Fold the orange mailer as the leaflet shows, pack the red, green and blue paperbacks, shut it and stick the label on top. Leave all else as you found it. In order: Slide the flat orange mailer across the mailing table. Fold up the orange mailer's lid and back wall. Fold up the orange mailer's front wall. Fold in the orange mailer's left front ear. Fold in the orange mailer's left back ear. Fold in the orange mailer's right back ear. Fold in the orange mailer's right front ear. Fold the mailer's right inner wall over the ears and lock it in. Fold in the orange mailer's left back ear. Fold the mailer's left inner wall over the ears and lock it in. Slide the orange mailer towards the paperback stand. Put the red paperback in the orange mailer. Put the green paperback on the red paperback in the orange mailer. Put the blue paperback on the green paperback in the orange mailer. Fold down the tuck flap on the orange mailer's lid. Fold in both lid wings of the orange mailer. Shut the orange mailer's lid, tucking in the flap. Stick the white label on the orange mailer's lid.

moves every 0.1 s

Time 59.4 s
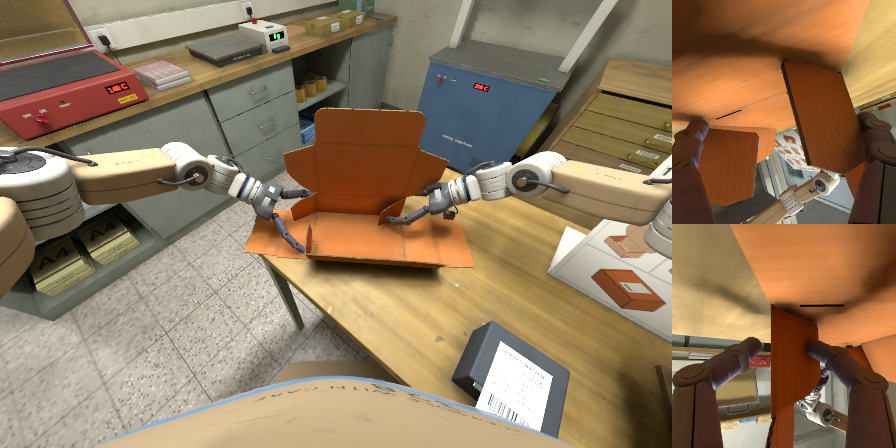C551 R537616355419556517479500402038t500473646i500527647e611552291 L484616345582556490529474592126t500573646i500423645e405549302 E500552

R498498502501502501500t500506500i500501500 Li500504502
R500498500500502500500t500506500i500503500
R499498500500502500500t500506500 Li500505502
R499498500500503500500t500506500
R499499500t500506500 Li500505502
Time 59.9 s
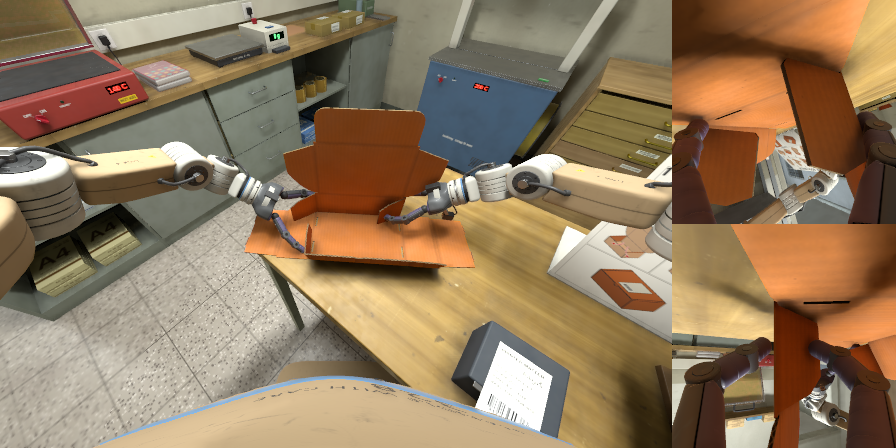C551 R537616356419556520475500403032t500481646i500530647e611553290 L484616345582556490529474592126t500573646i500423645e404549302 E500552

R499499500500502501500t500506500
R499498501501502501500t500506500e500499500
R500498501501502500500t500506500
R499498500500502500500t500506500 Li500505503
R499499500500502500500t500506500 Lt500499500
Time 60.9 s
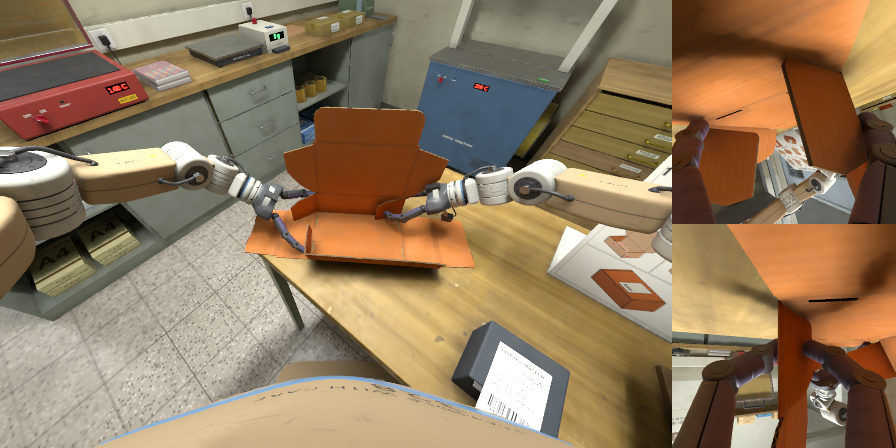C551 R536615357420554525470500405011t500496645i500523645e613553289 L484616345582556490529475592126t500574646i500423645e405549302 E500552

Rt500507497i500492498
R500499499t500508497i500493499
Rt500508497i500493499
Rt500508497i500491498 Li500506503
Rt500509496i500489497
Rt500506497i500492498
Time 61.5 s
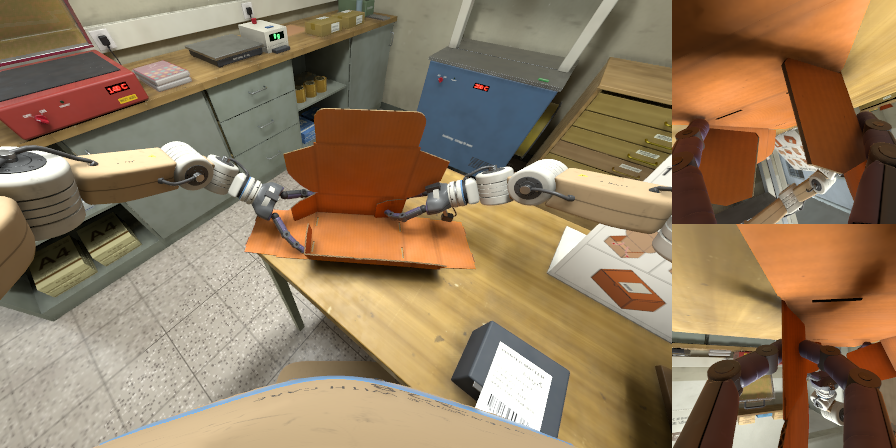C551 R537615357420554525469500405004t500499644i500520645e613553289 L484616345582556490529474592126t500573646i500423645e405549302 E500552

R501499497500499500500t500501499i500499499
R503499495500498499500t500498500i500502500
R504499495500498499500t500496500i500504500
R504499495500498500500t500491500i500507500
R504499495500498500500t500471500i500519501
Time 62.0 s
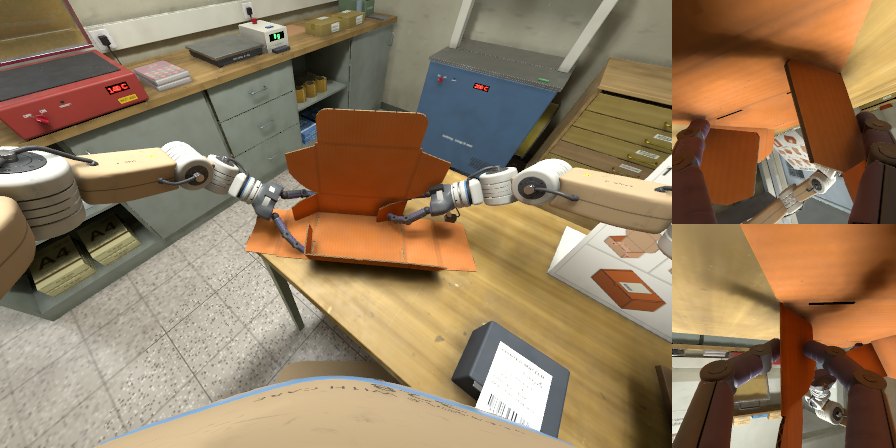C551 R539616355419555523473500404019t500491645i500526646e614552289 L484616345582556490529474592126t500573646i500423645e405549302 E500552

R504499496500498499500t500469500i500520501
R504499496500498499500t500481500i500519500
R507499496t500496500
R517499496500499500500t500502501i500497500 Li500506502
R527499496i500489501
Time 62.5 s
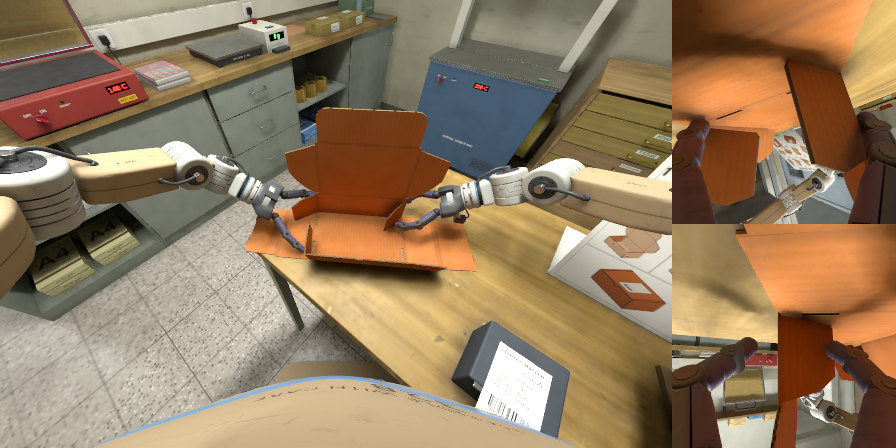C551 R545616353419555521475500403059t500468646i500544646e616551287 L484616345582556490529474592126t500573646i500423645e405549302 E500552

R531499496i500486501
R531498491500498500500i500489500
R528497476500491500500
R526496462500485499500 Lt500498501
R522496455500483499500
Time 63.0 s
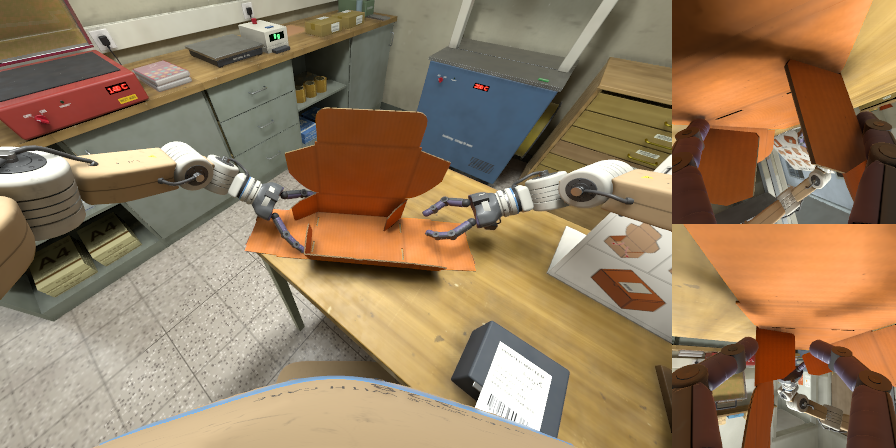C551 R561615341418556509490500401046t500468646i500531646e623547281 L484616345582556490529474592126t500573646i500423645e404549302 E500552

R517495452500485500500
R509496450499490500500
R503497447499494500500
R498497446
R495497447500498500500
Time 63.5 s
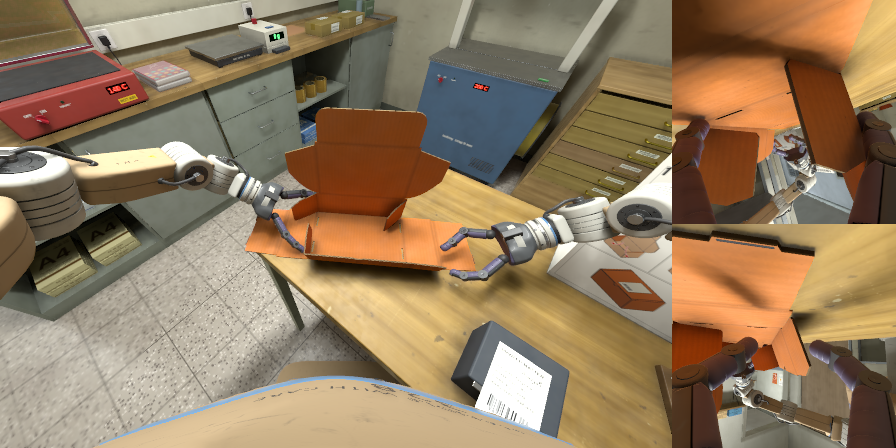C551 R564614313417556498502500400046t500468646i500531646e634543267 L484616346582556490529474592126t500573646i500423645e404549302 E500552

R493498448
R489499454500500500500 Lt500499500
R478500474500503500500e505500488
R472502498502504500500e497501508
R479500520506503500500 Li500505502
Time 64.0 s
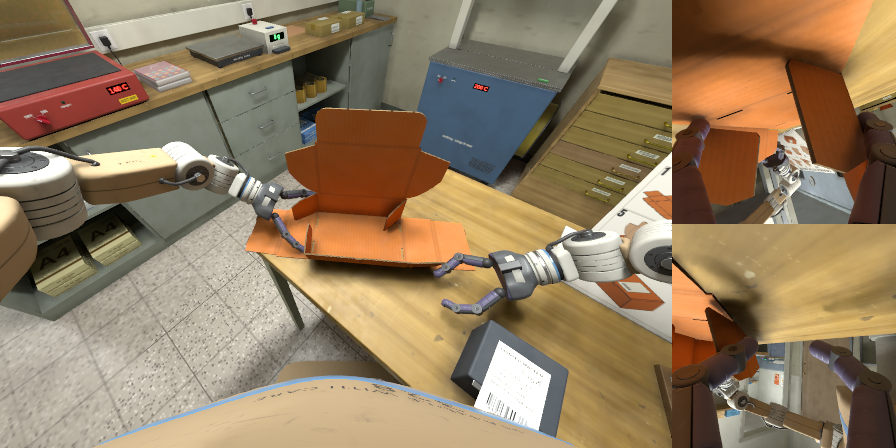C551 R555615301417556503499503400046t500468646i500531646e638544256 L484617346582557490529474592126t500574646i500424645e405550303 E500552

R487499531509501500500 Lt500498501
R488497535510498500500
R483497532510495499500 Lt500498501
R474497524508495499500
R466498516506497499500
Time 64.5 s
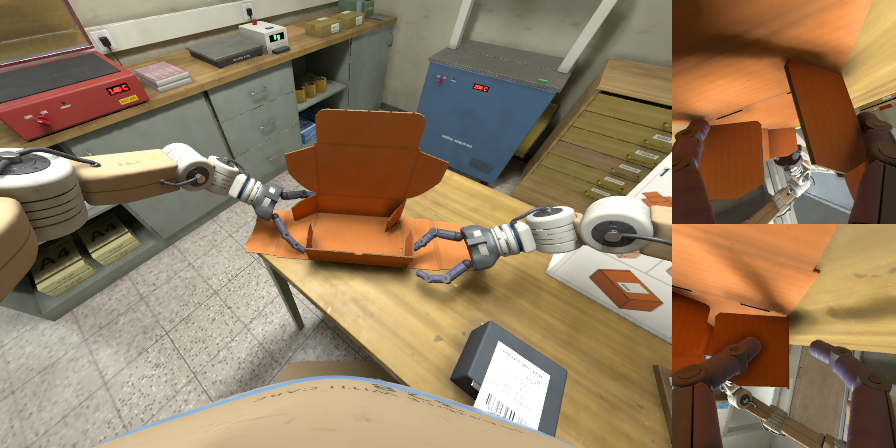C551 R545615317417556507505519402044t500470646i500531646e632546269 L484617346582556490529475592126t500574646i500423645e405550302 E500552

R463499505
R466500498502499500500t500504500i500495500e487504519 Lt500498501
R480500497501500500500
R493500499500501500500t500499500i500495500
R499499499499501501500t500497500i500495500 Li500505503
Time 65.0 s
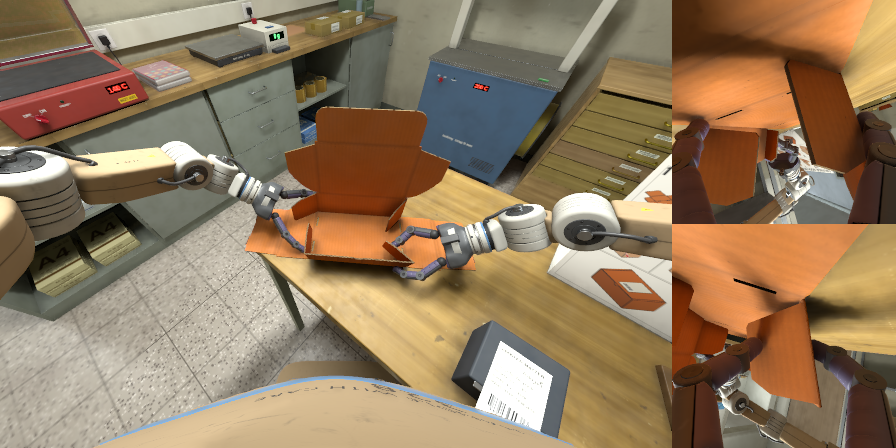C551 R534614317417556508505521402038t500471646i500526646e627547276 L484616346582556490529474592126t500574646i500423645e404549302 E500552

Ri500495500
R499500499499501500500i500495500
R499500498498501500500i500495500
Ri500495500 Lt500499500
R499500499t500501500i500499500
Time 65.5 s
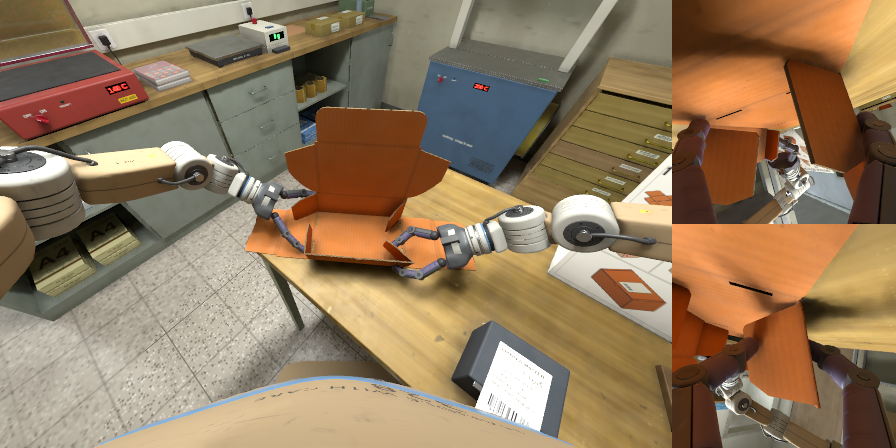C551 R534615317417555507503518402036t500469646i500521647e627547276 L484616346582556490529474592126t500573646i500423646e404549302 E500552

R499500499499501501500t500510498i500488496
Rt500514496i500483493
R499500499499501500500t500512497i500483493 Li500505501
R499500500499501500500t500510498i500483494
Rt500508498i500484494
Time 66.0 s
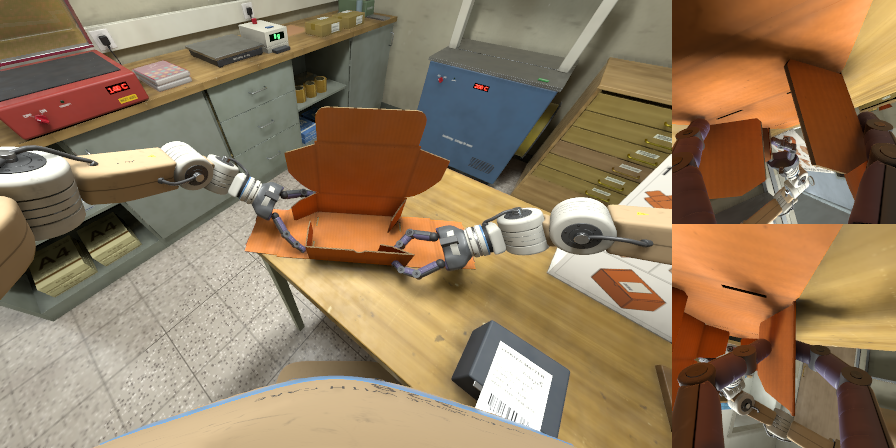C551 R534615317417555508502516401011t500482643i500509643e627548276 L484616346582556490529474592126t500574646i500423645e405549302 E500552

R500499500499500500500t500510497i500484493
Rt500510496i500483492 Lt500498501
Rt500511496i500483491
Rt500513494i500480488
Rt500513494i500479487 Lt500497501
Rt500518492i500474485
hold
Rt500517493 L499505499504500500500t500500499i500503501
Rt500511495i500481490 L500502497501500501500i500502501
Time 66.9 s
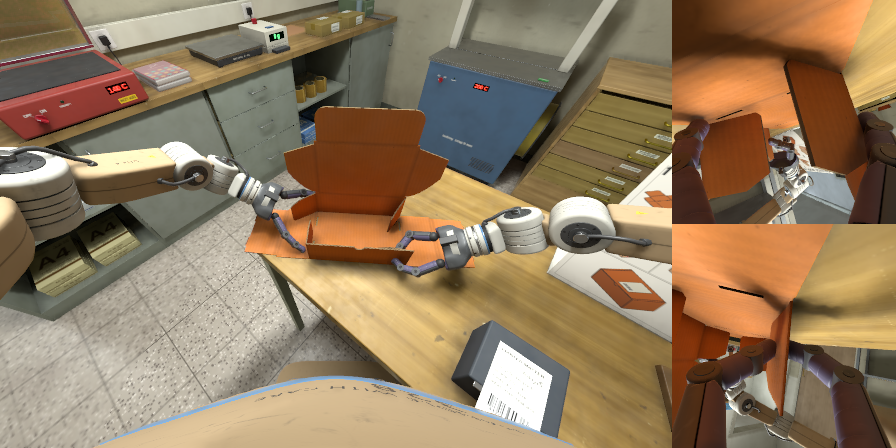C551 R534615317417555507502515401001t500487643i500505643e627548276 L484616346582557490528475593126t500574645i500423645e404549302 E500552

R500499499t500512495i500480489 L500499496498501501500t500503498i500499499
Rt500506498i500488495 L501494495497501501500i500497499
Rt500504499i500491497 L501492495496501501500t500499501
Rt500507497i500489495 L501494495496500501500t500502499i500493496
Rt500510496i500485492 L502497495497499500500t500501499
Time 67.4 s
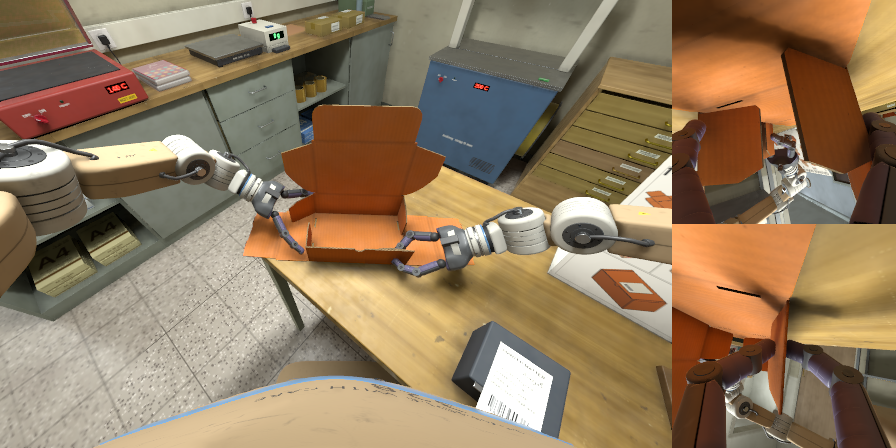C551 R534615317417555507502516401003t500486644i500505644e627548276 L484614343581557485529483594126t500577643i500419643e406548303 E500552

Rt500512495i500483491 L502498495497499500500t500505497i500493495
Rt500505498i500491496 L501499495497499500500t500501499i500497498
Rt500507497i500489495 L501499495497499500500t500505497i500494496
Rt500510496i500485493 L501499494497499500500t500501499i500498499
Rt500513494i500482490 L502499494496499500500t500506496i500493495
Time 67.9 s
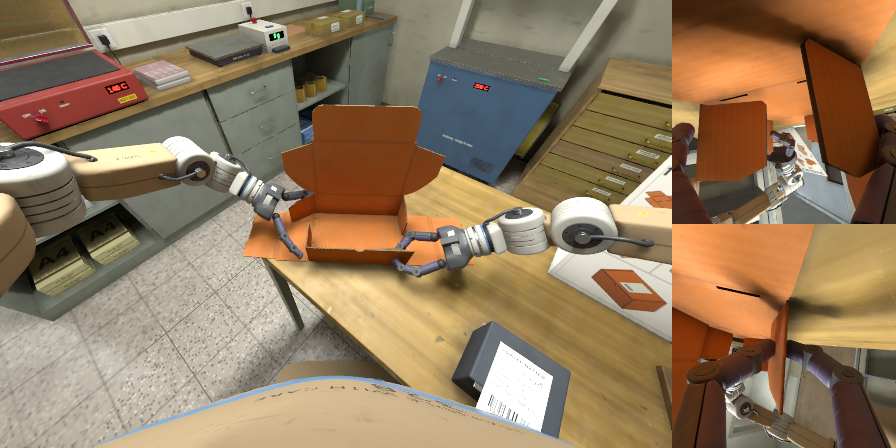C551 R534615317417555507502516401002t500486644i500505644e627548276 L485614341581556484527489596126t500584639i500413638e405548302 E500552

Rt500515493i500478487 L502499495496499500500t500505496i500494496
Rt500517491i500475484 L502499495497499500500t500507494i500493495
Rt500514493i500479488 L504499495496497499500t500504496i500496497
Rt500511495i500484491 L509497495495491498500t500503498i500498499
Rt500504498i500492496 L511495496496487498500t500503499i500502502
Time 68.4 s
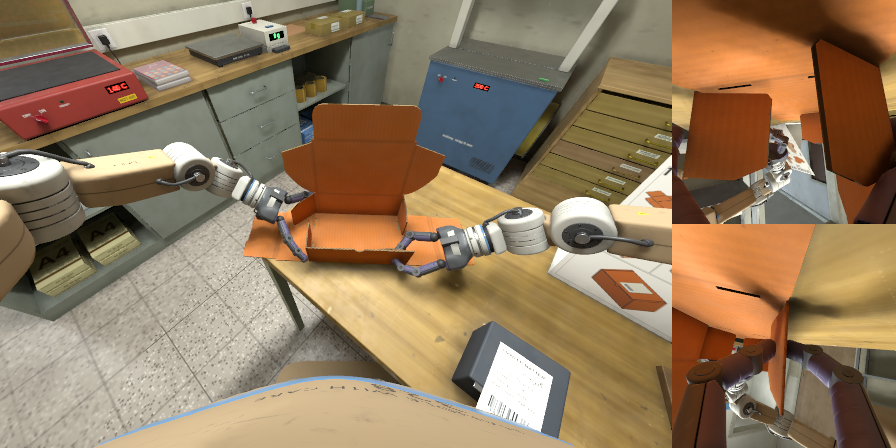C551 R534615317416555507502516401002t500486643i500505644e627548276 L488614340583554488517496599126t500592633i500406634e403550301 E500552

Rt500506498i500489495 L507495498497490499500t500499502i500508505
Rt500509496i500485492 L503496500498495499500t500498502
R499499499t500513494i500482490 L500497501
Rt500516493i500479488 L499496501499500500500t500497502i500508504
Rt500518491i500476485 L499496501t500497503i500506503
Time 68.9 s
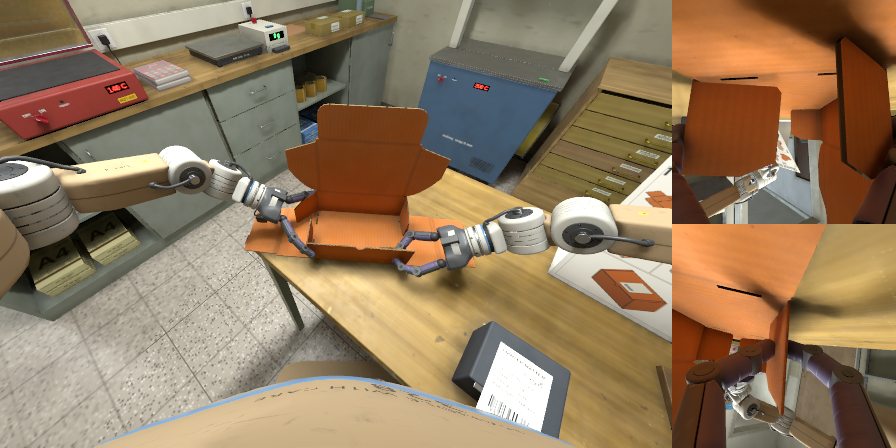C551 R534615317417555507501516401002t500486643i500504643e627548275 L489612340584553491510500599126t500591634i500412637e400552300 E500552

Rt500519490i500474483 L499497501t500496503
R499499498500500500500 Lt500495503i500505503
Rt500521490i500472483 Lt500494503i500508504
Li500509505
R499499499500500500500 L499498499499499500500t500495503i500511506
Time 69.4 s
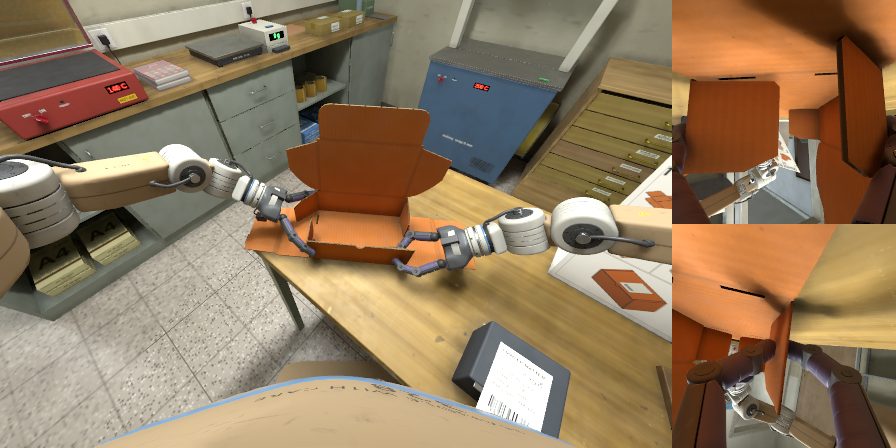C551 R534615317416554508501515401001t500486643i500504644e627548275 L489612341584553491510500599126t500588637i500414638e401551300 E500552

Lt500495503i500512506
Lt500494504i500512506
L500499499t500493504i500513506
Lt500492504i500514506
Lt500491504i500516507
R499499499500500500500t500514494i500481490 Lt500491504i500518507
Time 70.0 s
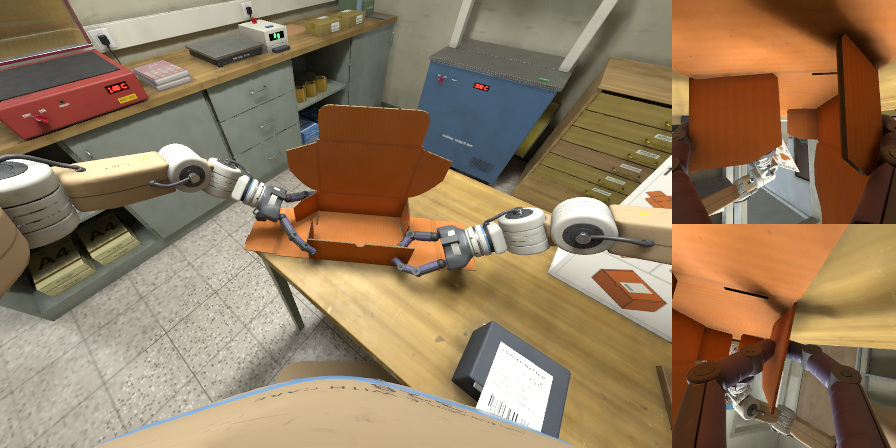C551 R534615317416554508501515401001t500486644i500504644e627548275 L489612341584553491510500599126t500584639i500417640e401551300 E500552

R501499500498502500500t500503499i500495498 Lt500490505i500519508
R502499501496503500500t500498500i500501500 Li500521508
R503500501495504500500t500497500i500503500 Lt500488505i500522508
R503500502495504500500t500494500i500509500 Lt500486506i500524508
R503499502495504500500t500481501i500526501
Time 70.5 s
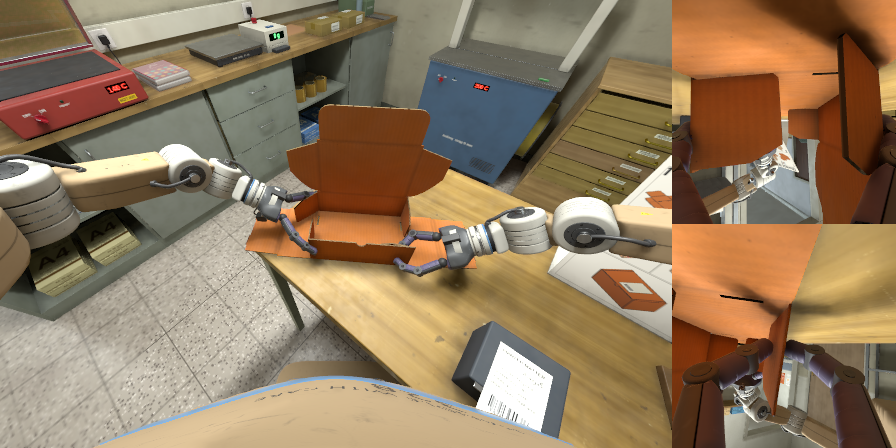C551 R535615318417555508495508400010t500481644i500508644e628548275 L489612341585553492510500600126t500584639i500418640e401552300 E500552

R503499501495504500500t500478501i500530501 Lt500485507i500527509
R504499501495504500500t500479501i500519502 Lt500484507i500528509
R507499501496503500500t500491500i500506501 Lt500482507i500529509
R517499499t500501501 Lt500481507i500531509
R527498497t500505500
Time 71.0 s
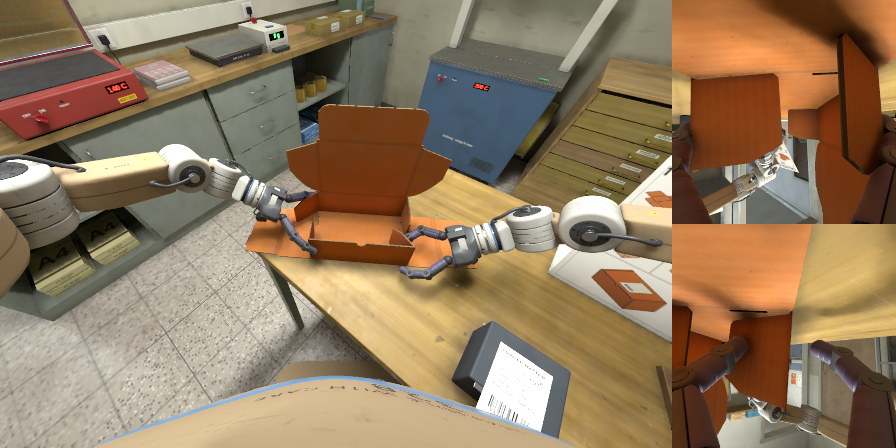C551 R540616318417555509490500401056t500459646i500532646e629547273 L489612341585553492510500600126t500584639i500418641e401552300 E500552

R532498496t500507500 Lt500480507i500534509
R526494499t500507500 Lt500479508i500536510
R512479509502500499500
R498465519503499497500 Lt500477508i500539509
R491460523504498495500
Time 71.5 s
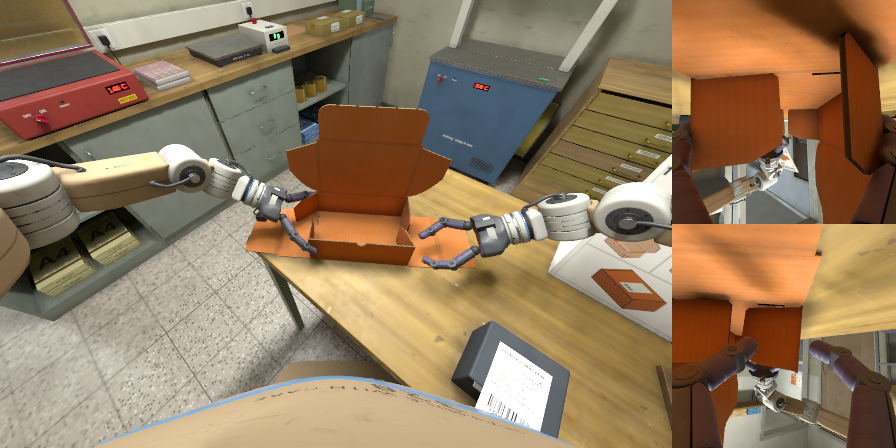C551 R550607322418556510490503401046t500468646i500531646e632542269 L489612341584553492510500600126t500584639i500418641e400552300 E500552

R488461523504496494500e488478522 Lt500475509i500541510
R486461524504495493500 Lt500474509i500543510
R485464524502497494500 Lt500473509i500544509
R484474524495503497500 Lt500472509i500545509
R484484524489509500500 Lt500471509i500547509
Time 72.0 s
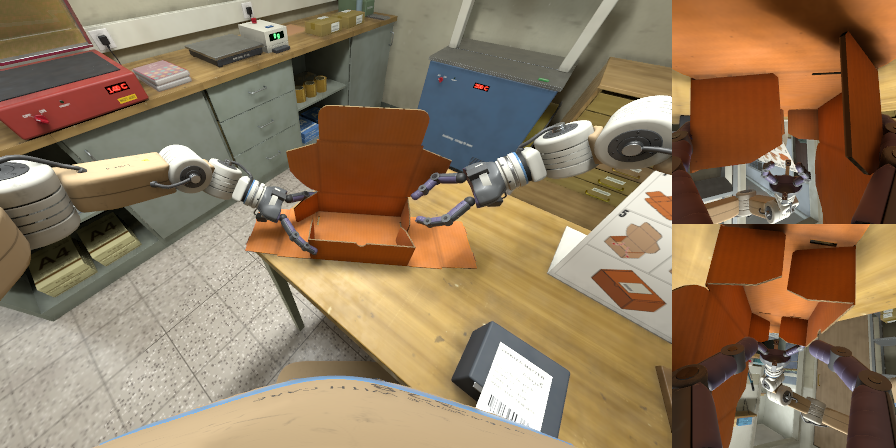C551 R544590336424564508494505400046t500468646i500531646e625532280 L489612341584553492510500600126t500584639i500419641e401552300 E500552

R489490524486512501500 Lt500470509i500549509
R495493523486512501500
R497496523486512501500 Lt500468509i500552508
R497499522488511501500
R497500519490509501500
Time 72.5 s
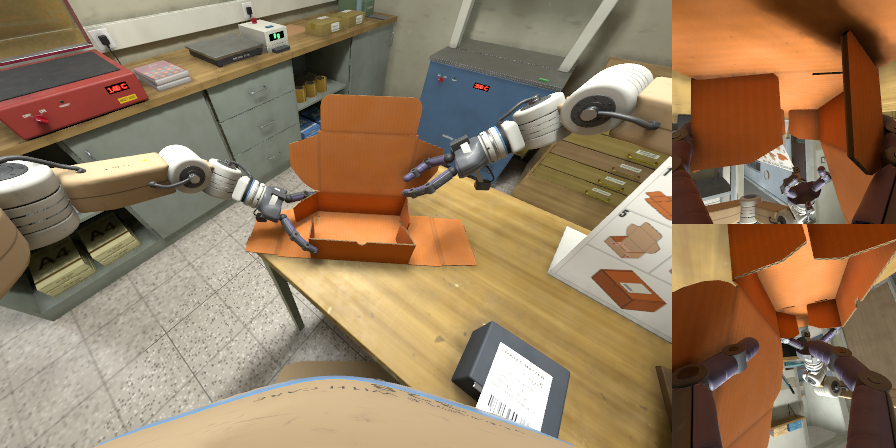C551 R540587349424564508473479406045t500469646i500531646e615531289 L489612341585553492508501600126t500584639i500419641e401552300 E500552

R498500509494505501500
R500498493503498500500
R504498479511491499500
R507499472514488499500
R511501472514488499500t500499500
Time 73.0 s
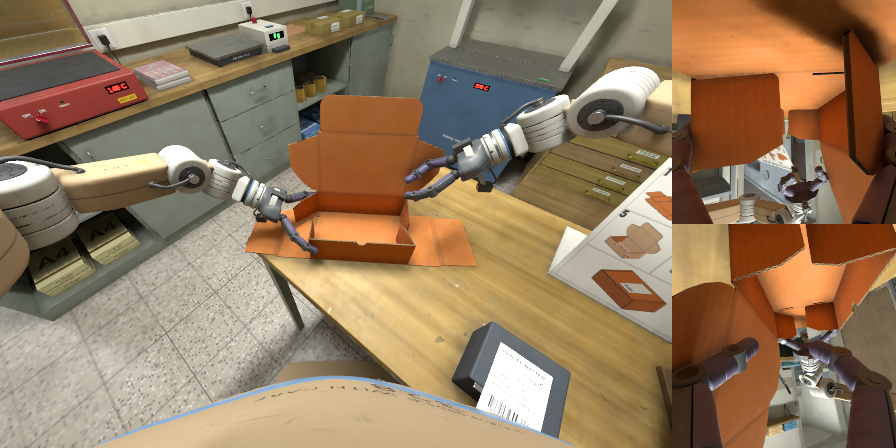C551 R541587345424564508478487403045t500469646i500531646e619532286 L489612341585553492508501600126t500584639i500419641e400552299 E500552

R515504472514487499500
R516505475513489499500
R509502486507494499500
R502500495
R498499499500499500500
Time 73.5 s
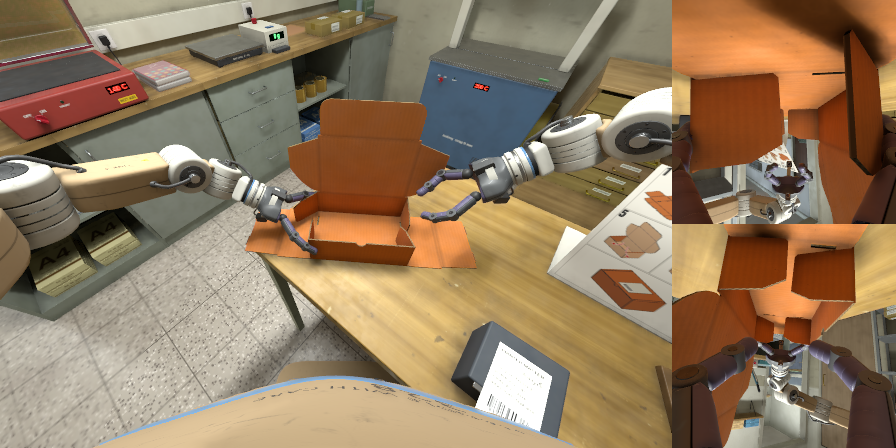C551 R547589336424564509492504400046t500468646i500531646e626532278 L489612341584553492509500600126t500584639i500419641e401552300 E500552

hold
hold
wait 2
R500499499 L499499498
L498499498
R500498498
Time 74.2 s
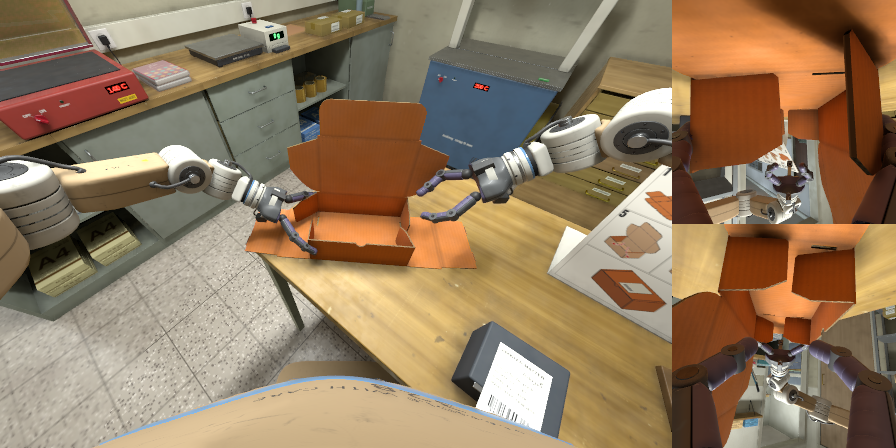C551 R547590336424564508493504400046t500468646i500531646e626532278 L489612341584553492509500600126t500584639i500419641e400552300 E500552

R500498498 L499498498
hold
R500499499
R512505496500505500500e507501491
R529513491500512501500e520506474
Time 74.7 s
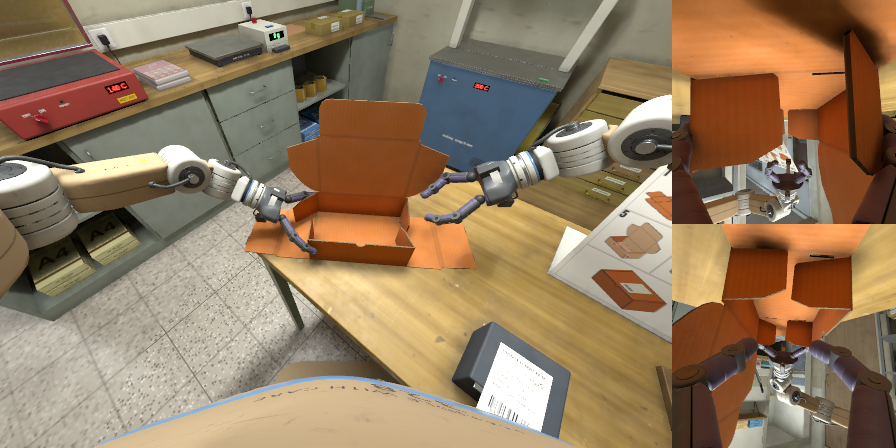C551 R551591335424564512487504401046t500468646i500531646e628532276 L489612340585553492510500600126t500584639i500419641e401552299 E500552

R540518487500516502500
R542519487500516503500
R543520488499517502500 Li500550509
R542520488499517502500
R541519488500517502500
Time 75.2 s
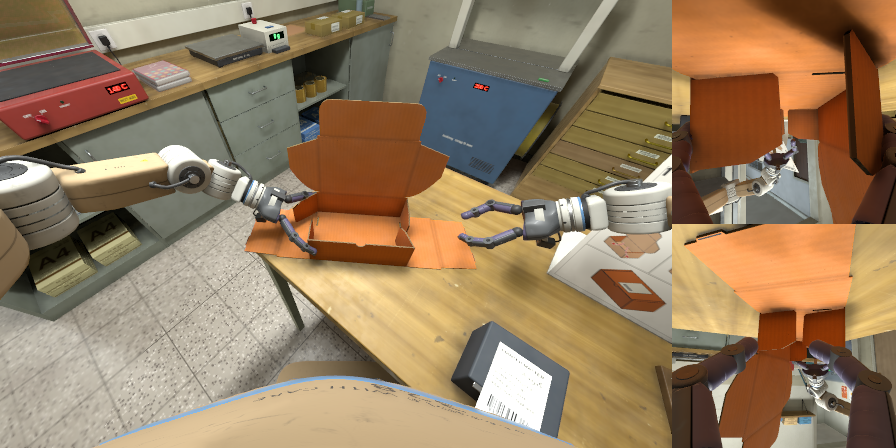C551 R574603329429561535457502410046t500468646i500531646e639539254 L489612341584553492510500600126t500584639i500419641e400552300 E500552

R540518488500516502500
R542519488500516502500
R540519489500516502500
R528513491500512501500
R511504496
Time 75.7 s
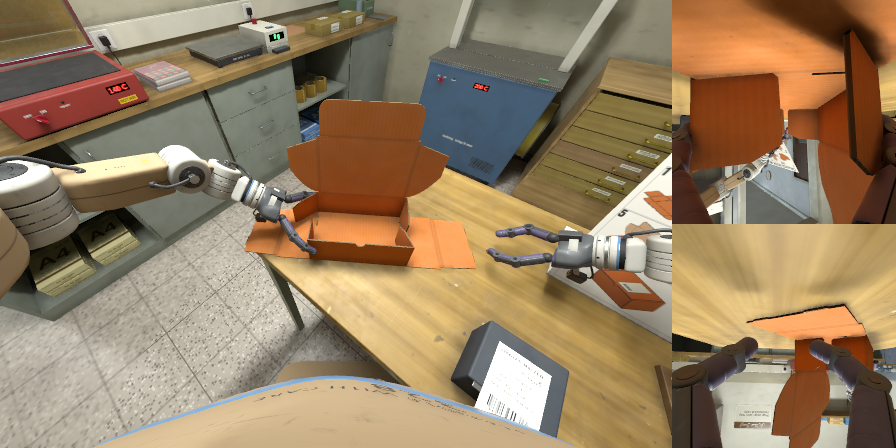C551 R594612325438559552435500424046t500468646i500531646e641540239 L489612341584553492510500600126t500583639i500419641e400552300 E500552

hold
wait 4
R498498499
hold
hold
R499503499 L499495502494500501500
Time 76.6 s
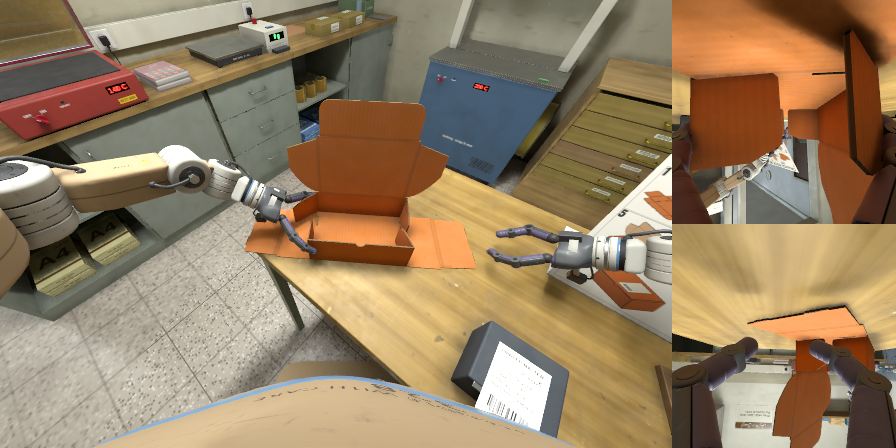C551 R593612325438559552435500424046t500468646i500531646e642540238 L489612341584553492510500600126t500583639i500419641e400552300 E500552

R499508499 L500492506488500501500
R500510499 L500490507486500501500
R500510499 L500490507486500501500
R499509498 L500490506486500501500
R497509498 L500490506486500502500
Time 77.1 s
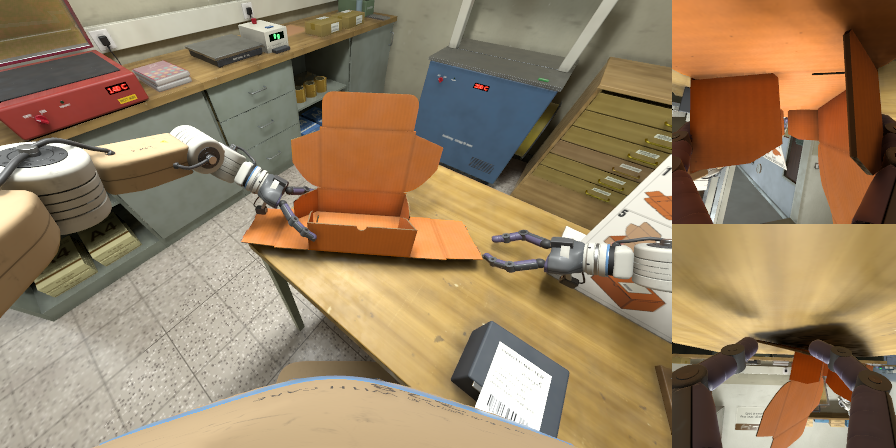C551 R593618325438559552435500424046t500468646i500531646e641542241 L489608345583551478509526596126t500583639i500419641e413549305 E500552

R490506504 L500493503492500501500
R483502510
R478500512
R478500511 L498500497501500500500
R486497507500501500500 L498504494508500500500
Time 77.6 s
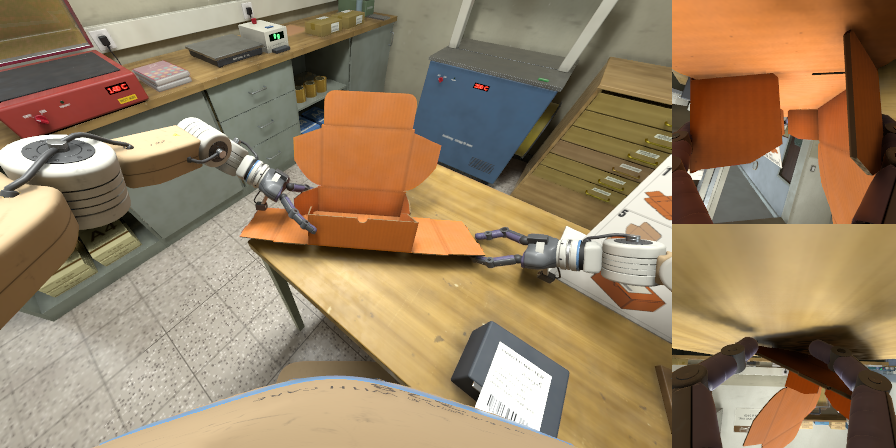C551 R585620330438559552436500424046t500468646i500531646e640544248 L489607346583550475509532594126t500583639i500419641e418548306 E500552

R494494502499502501500 L498508490515500499500
R497493498 L498509488518500498500
R497492498499501501500 L498509488517500498500
R495486499497504504500 L498508491513500499500
R493479500495506506500 L499505494509500499500
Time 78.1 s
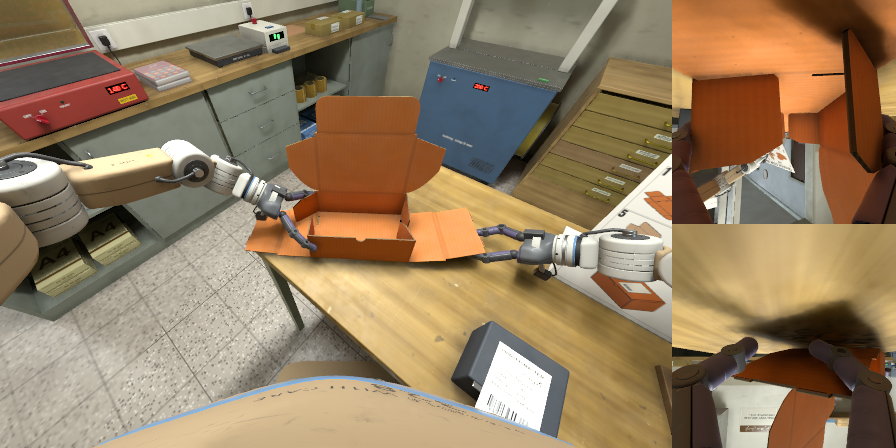C551 R583617330438558553432495426046t500468646i500531646e640543247 L489612342584553490509504600126t500584639i500419641e402552301 E500552

R489475500493508508500 L499502495505501499500
R486473501491510510500
R485477500490512510500 L499500498
R485484500491511510500
R485487501491511511500
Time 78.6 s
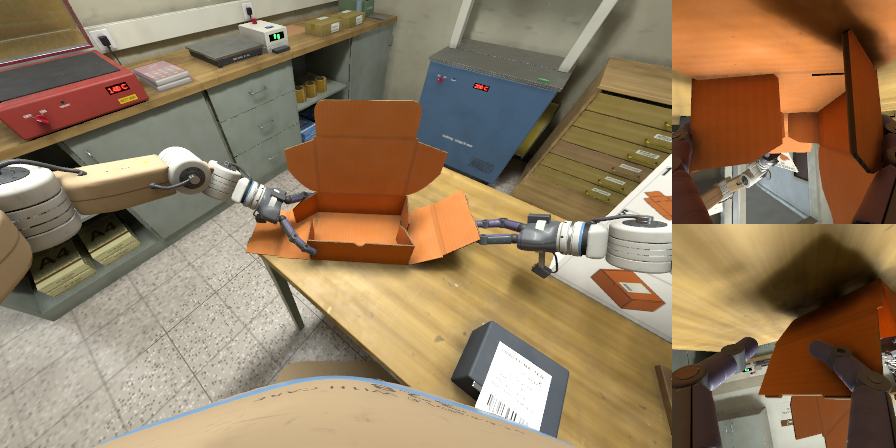C551 R576605331439556556423472443046t500468646i500531646e641541245 L489613341585553492509500600126t500584639i500419641e400553300 E500552

R484488501491511511500i500501501
R484489501491511510500
R483490501491511510500
R483493502491511511500i500501500
R484495503491511511500e498499513
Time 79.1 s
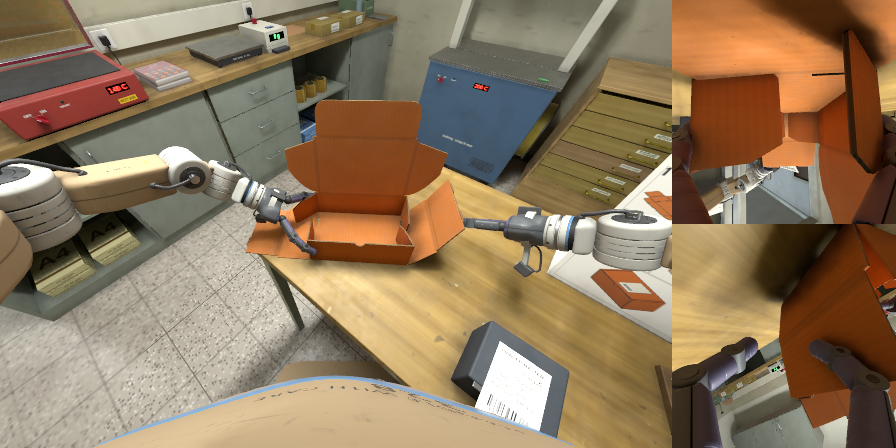C551 R568601333440553559421448466046t500468646i500531647e640542248 L489613341585553492509500600126t500584639i500419641e400553300 E500552

R484496503491511510500
R483496504491512510500
R482498504491511511500
R481499507491511511500
R480501508491511510500i500502500
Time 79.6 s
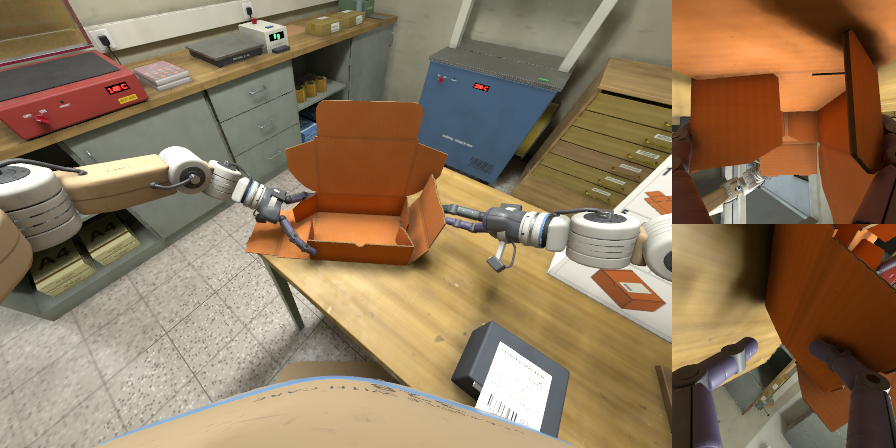C551 R559600336442552563430429493046t500468646i500530647e638542255 L489613341585553492509500600126t500584639i500419641e400553300 E500552

R480501508492511509500
R487500504495507506500
Ri500502500
R499499499i500502500
hold
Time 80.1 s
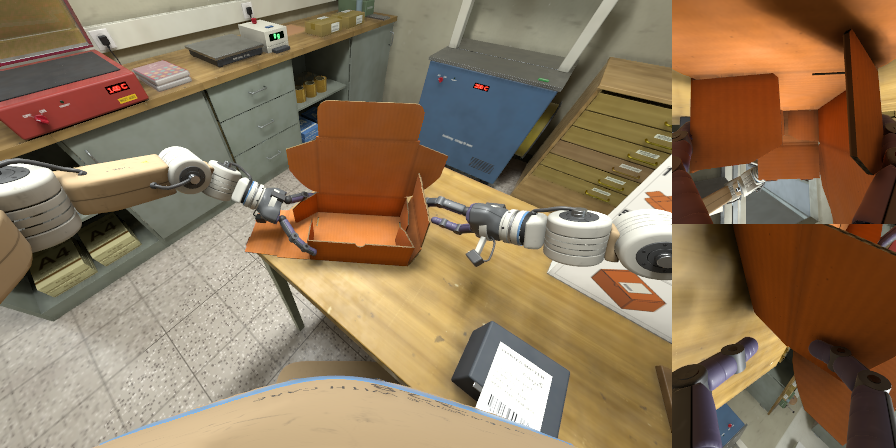C551 R554601338444552565436423506046t500468646i500531647e636544261 L489613341585553492509500600126t500584639i500419641e400553300 E500552

R497498500500500499500
R485498500501501497500
R472499501502502494500
R468504501502503489500e477501540
R471509501501503485500i500505501e472497545
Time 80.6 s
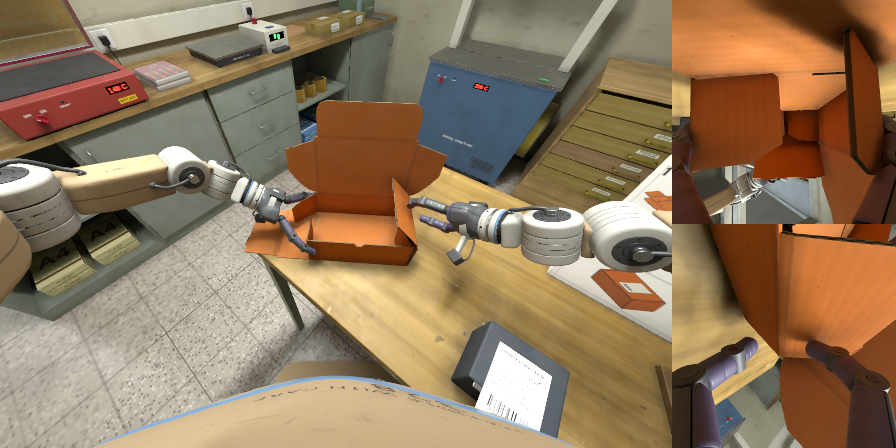C551 R546601339450555567430429507043t500468646i500528646e631544271 L488613341585553492509500600126t500584639i500419641e400553300 E500552

R480509500501502482500e469492543
R488508498501501481500i500506501e466484540
R493508498500501480500i500503501e460479540
R495507499500501480500i500501501e452477540
R496508499499501480500i500499501
